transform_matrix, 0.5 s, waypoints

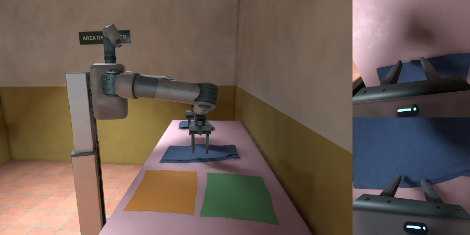R 552 -104 870, 1 0 -100, 92 -39 1, 70. L 601 139 911, 0 0 -100, 94 -34 0, 66. Base. Camera 119 -1314 1371, 22 95 -22, 97 -23 -2
right matrix: 0.394 0.919 0.011 0.552 0.919 -0.394 0.001 -0.104 0.005 0.010 -1.000 0.870; gripper: 0.070
left matrix: 0.336 0.942 0.004 0.601 0.942 -0.336 0.003 0.139 0.004 0.003 -1.000 0.911; gripper: 0.066
base: 0.000 0.000 0.000

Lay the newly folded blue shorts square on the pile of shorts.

right matrix: 0.338 0.941 0.004 0.520 0.941 -0.338 0.001 -0.106 0.003 0.003 -1.000 0.854; gripper: 0.066
left matrix: 0.336 0.942 0.005 0.588 0.942 -0.336 0.000 0.084 0.001 0.005 -1.000 0.858
base: 0.000 0.000 -0.001
